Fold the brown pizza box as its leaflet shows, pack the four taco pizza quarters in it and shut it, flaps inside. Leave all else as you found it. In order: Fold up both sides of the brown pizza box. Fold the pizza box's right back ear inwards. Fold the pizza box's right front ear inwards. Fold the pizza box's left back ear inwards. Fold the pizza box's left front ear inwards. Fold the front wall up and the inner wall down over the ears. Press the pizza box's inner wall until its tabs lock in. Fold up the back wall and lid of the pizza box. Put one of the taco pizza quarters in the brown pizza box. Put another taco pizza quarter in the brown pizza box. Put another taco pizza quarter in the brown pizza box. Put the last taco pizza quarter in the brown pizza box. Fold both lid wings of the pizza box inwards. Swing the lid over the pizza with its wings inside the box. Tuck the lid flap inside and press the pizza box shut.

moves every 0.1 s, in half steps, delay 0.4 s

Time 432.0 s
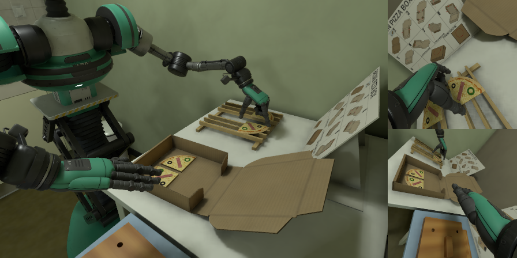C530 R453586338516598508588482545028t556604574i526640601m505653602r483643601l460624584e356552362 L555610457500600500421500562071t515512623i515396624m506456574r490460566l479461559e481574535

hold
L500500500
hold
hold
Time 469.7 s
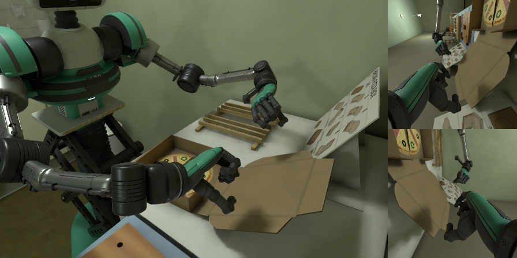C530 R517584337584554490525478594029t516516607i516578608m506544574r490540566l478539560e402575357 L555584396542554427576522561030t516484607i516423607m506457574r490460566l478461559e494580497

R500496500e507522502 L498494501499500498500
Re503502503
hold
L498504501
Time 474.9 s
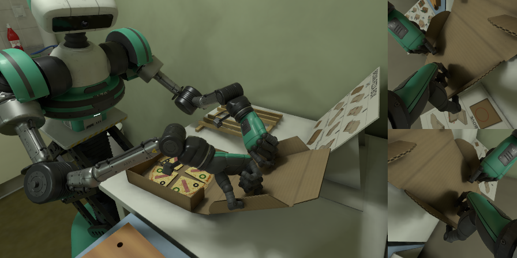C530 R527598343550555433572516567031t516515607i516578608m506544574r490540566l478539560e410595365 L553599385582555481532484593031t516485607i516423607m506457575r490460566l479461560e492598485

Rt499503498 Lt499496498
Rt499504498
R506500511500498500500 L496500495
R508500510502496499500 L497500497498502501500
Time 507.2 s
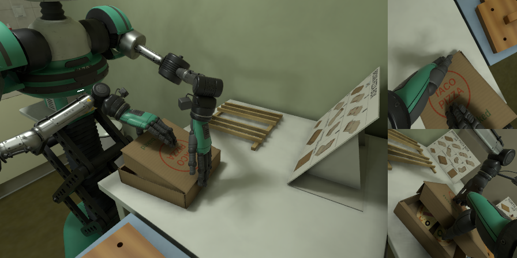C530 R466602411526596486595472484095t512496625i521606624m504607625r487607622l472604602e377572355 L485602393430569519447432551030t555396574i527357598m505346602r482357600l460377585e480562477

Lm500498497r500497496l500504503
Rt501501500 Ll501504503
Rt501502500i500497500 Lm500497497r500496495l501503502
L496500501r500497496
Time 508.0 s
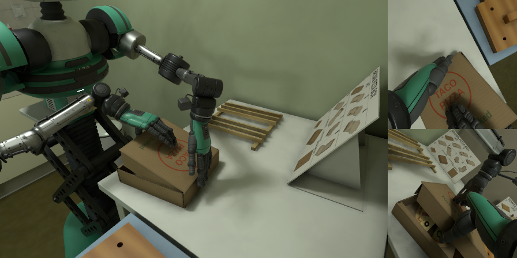C530 R466602411525596486595473484096t515489623i521605624m504607625r487607622l472604602e378571354 L484602393430569520448432551029t555396574i527356597m505348605r483357600l460380587e479562477

Ri500491502
Rt500504501i500491502
Ri500490502
Ri499490503 Ll500501502
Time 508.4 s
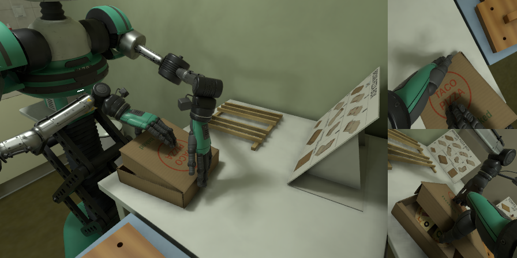C530 R466602411525596486595473484096t516489623i521604624m504607625r487607622l472604602e378571354 L484602393430568520448432551030t555396574i527356597m505346601r483357600l460380587e479562477

Rt499504501i499489503
Ll500501501
Ll500499499
hold
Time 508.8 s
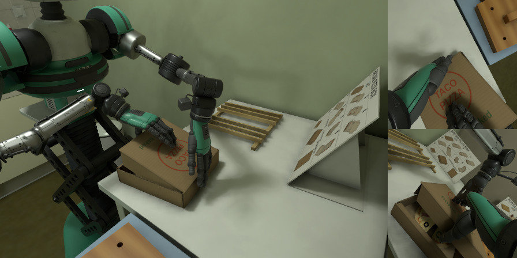C530 R466602410525596486595473484096t516490623i521602625m504607625r487607622l472604602e378571354 L484602393430568520448432551030t555396574i527356597m505347602r482357600l461380587e479562477

hold
Ri500491502
Ll500500499
hold
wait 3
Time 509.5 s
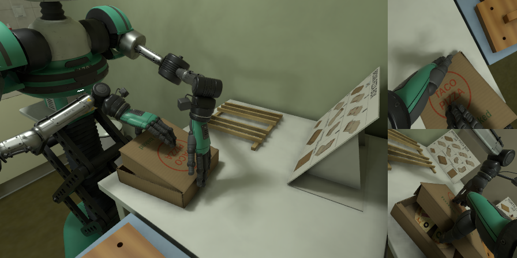C530 R466601411526596486595472484096t516489623i521601626m504607625r487607622l472604602e378571354 L484602393430568520448432551030t555396574i527356597m505347602r482357600l460378586e479562477

hold
hold
Rt499504501
Ri499492502
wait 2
Ri500492501
Ri500493501
hold
Rt498504500i500491502
Rt498504501i500490503
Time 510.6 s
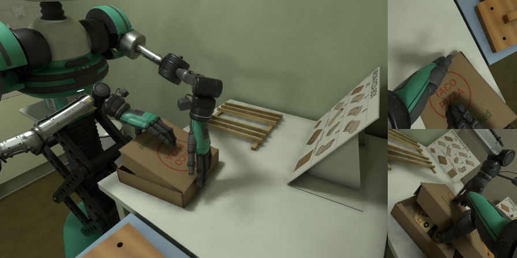C530 R466601411526596486595472484096t515489623i521601626m504607625r487607622l472604602e378571354 L484602393430568520448432551030t555396574i527356597m505347602r482357600l460378585e479562477

Rt498503500i499489503
Ri499488503
Ri500491501
R497504499498500501500t499508503i500496501m500496500r500496500l500498501
R494502500496500495500t500506502i500501500m500491500r500491500l500494503
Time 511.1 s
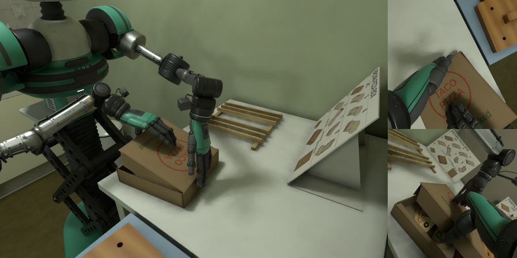C530 R466601411526596486595472484096t515490623i521602626m504607625r487607622l472604602e378571354 L484602393430568520448432551030t555396574i527356597m505347602r482357600l460378585e479562477

R488500502494500489500i500501500m500488500r500489500l500492504
R487498505490500485500t500503501i500501500m500488500r500489500 Lr500499498l500500501
R487496505489500483500m500488500r500489500l500495502 Lr500499497
R489496504490500485500t500506501i500498500m500501500r500499500l500499501 L500500500
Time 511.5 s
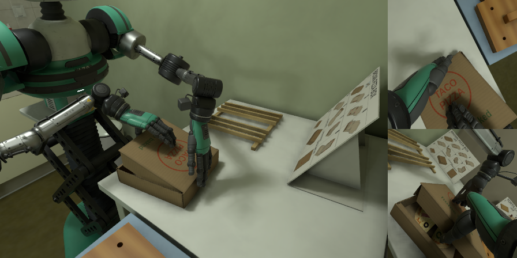C530 R466602411527595485594471484096t515490623i521602625m504604625r487605622l472603603e377572355 L484602393430568520448432551030t555396574i527356597m505347602r482357600l460378585e479562477

R489498504492500484500t500512502i500495501m500503500 Lr500498496
R489498504492500484500t500517502i500493502m500503500 Lr500498496
R491498504493500488500t500515502 Lr500498495l500500499
R494502500497500497500t500512501i500499500m500498500l501499500 Lr500498495
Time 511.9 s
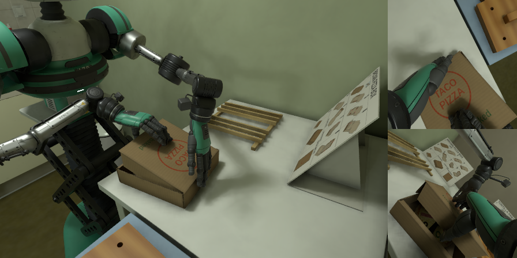C530 R464601411537590479590460486089t516492624i521603625m504590625r487591622l472595607e374573355 L484602393430568520448432551030t555396574i527356597m505347602r482357600l460377585e479562477

R498502501501500502500t499507500i500498500r500499500
R500500500t499503500i500495501 Lr500499500
R500500500t499503499i500493500m500498500r500498500l500499501 Ll499499500
hold
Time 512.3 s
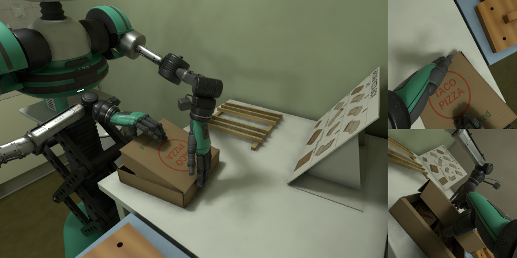C530 R462600412545585474586450489073t516506626i520595627m504593625r487594622l472596607e371575356 L484602393430568520448432551030t555396574i527356597m505347602r482356598l460377585e479562477

R498504501503500507500t500505499r500498500 Ll500501501
R497508499508498514500t500507500i500492501m500497500r500497500l500497501 Ll500501501
R497510497509498518500t499508500i500490501m500495500r500496500l500496501 Ll501501501
R499512496510500522500
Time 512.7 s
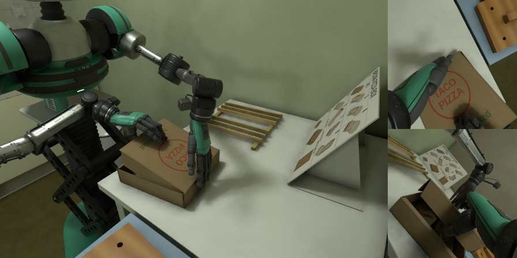C530 R462601412545586474586451488071t516507626i520595627m504591625r487593622l472595607e371575356 L484602393430568520448432551030t555396574i527356597m505347602r482354597l460376584e479562477

R500514496511500524500
R503512497511500524500t498506499i501493500r500499500 Ll500501501
R505508496510500522500t498500499i501498500m500499500r500499500 Ll500501501
R503506497510500522500t499503499m500499500r500498500l500499501
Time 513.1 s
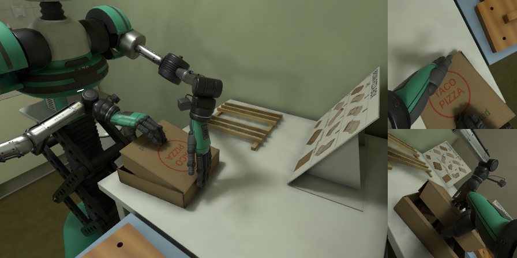C530 R461602412538590479590459487072t517506625i520595626m504592625r487589622l473590608e371574355 L484602393430568520448432551030t555396574i527356597m505347602r482355597l460376584e479562477

R502508499512500519500t499507499i500498499m500498500r500497500l500497501
R502508499511500517500t499510500i500496500m500497500e514490497
R504508499509500518500t499512500i500495500m500496500r500498500 Ll500502502
R502508499509500518500t499513499i500494500m501494500r500498500l500498500
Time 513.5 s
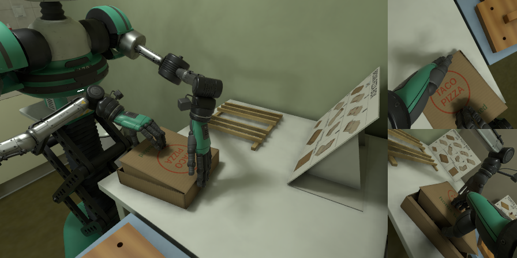C530 R461604411523596486595475484068t516506625i521591626m504587625r487588622l472590609e374573355 L484602393430568520448432551030t555396574i527356597m505347602r482355597l460377584e479562477

R502506499507500512500t499514499
Rt499515499i500493500r500498500
Ll500502502
hold
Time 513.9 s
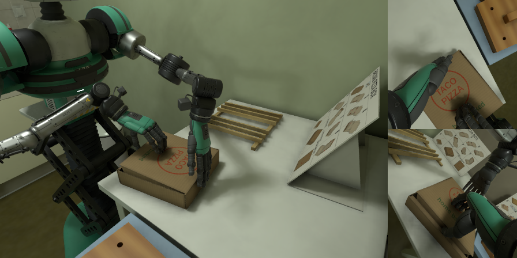C530 R461605412511599494598488483067t516507625i521590626m503588625r487585622l472587610e376571354 L484602393430568520448432551030t555396574i527356597m505347602r482355597l460377584e479562477

Rm500495500 Ll500502503
R502506499500500506500t499509501i500499501m500500501r500503500l500503499 L502500499l501502503
R502506499504500509500t499494501i500506501m500510501r500514501l500511497
R503506501504500511500t499482499i501515499m500519501r500521500l500515495 L504500499
R504504500504498511500t499478497m500520500r500516499l500516493
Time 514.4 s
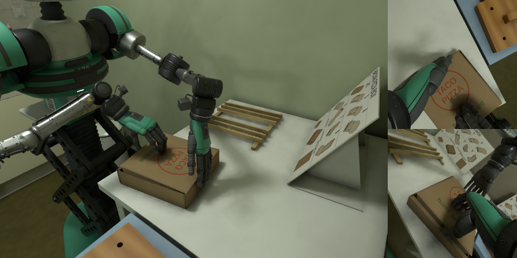C530 R461605412509600496598491482063t516508625i521588626m504585625r487583622l473585610e377571354 L484602393430568520448432551030t555396574i527356597m505347602r482355597l460377584e479562477

R503504501506498511500i500511498m500518499r500511499 L504500499
R503502501505500509500t500493499i500505499m500512499
R503504501505500509500m500508499 L503498497
R503506501504500509500l499502499 Ll500499499
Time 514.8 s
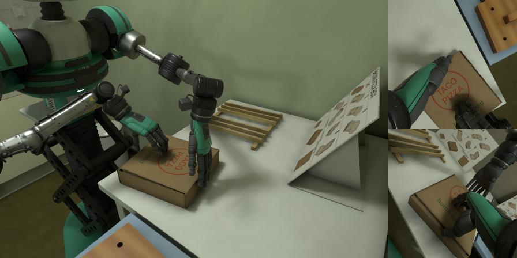C530 R461606412503600498598497482084t516498625i521598626m504597626r487600623l472598606e378571354 L485602393430568520448432551030t555396574i527356597m505347602r482355597l460378586e479562477

R504506500503500507500m500502499 L504500499l499499498
R506504500502500506500m501500500
R506506500504500505500m501500500 L504500499
R508508499504500505500m501500501 Ll500499499
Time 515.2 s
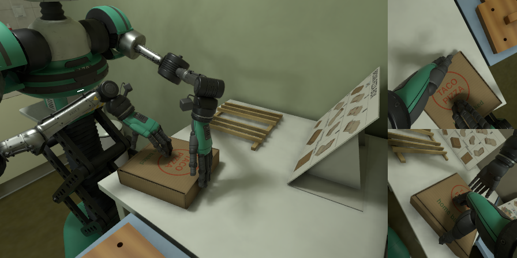C530 R461607412497600502598503483096t516488623i521606624m504611625r487607622l473603603e380571355 L485602392430568520448432551030t555396574i527356597m505347602r482355597l461379587e479561476

R508508499502500506500m501500501 L504500499
R507508502502500506500 L504500499
R504510500
hold
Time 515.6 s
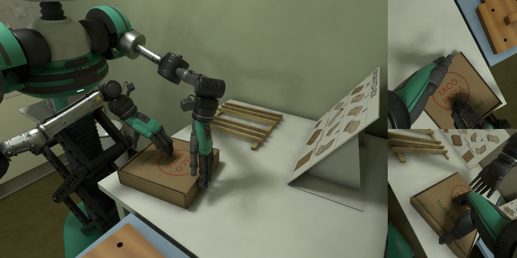C530 R462607412494600504598506482096t516487622i521606624m504609624r487607622l472604602e381571355 L486602392430568520448432551030t555396574i527356597m505347602r482355597l460378585e479561475

Rm502504500
hold
Rm502505500
hold
Rm503506500
L504502500
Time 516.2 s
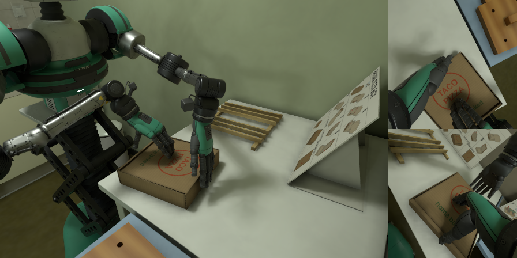C530 R463607412494600504598507482096t516488623i521606624m503605625r487607622l472604602e382571355 L486602392430568520448432551030t555396574i527356597m505347602r482355597l460377585e479561475

hold
Rm503507500
R501510502
hold
Rm502507499
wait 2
Rm501503500
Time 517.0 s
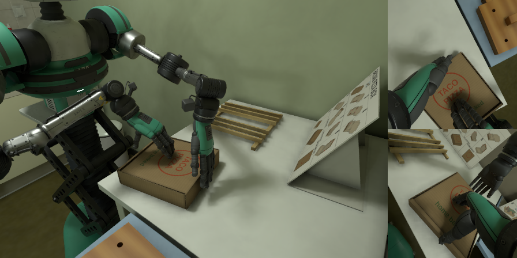C530 R463607412494600504598507482096t516488623i521606624m504606626r487607622l472604602e382571355 L486603392430568520448432551030t555396574i527356597m505347602r482355597l460377585e479561475

hold
Rm500501501
hold
Rm500500501
hold
Rm500499501
hold
Rm500498501
hold
Rm500497501
hold
Rm500496501
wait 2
Rm499496501
Rm499495501
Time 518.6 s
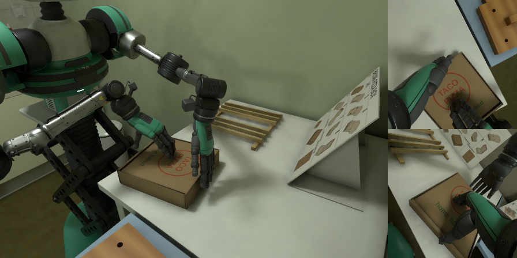C530 R463607412494600504598507482096t516487622i521606624m504608625r487607622l472604602e382571356 L486603392430568520448432551030t555396574i527356597m505347602r482355597l460377585e479561475

hold
hold
Rm499494501
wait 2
Rm499493502
R496508500 L500498500
R494492500497500497500 L504488499
R491470499491500486500 L508474499
R494456489491500486500m500500501 L514452514
R497456475m501504500 L522434536e527470532
R498462460m501504499 L527432554e534468551
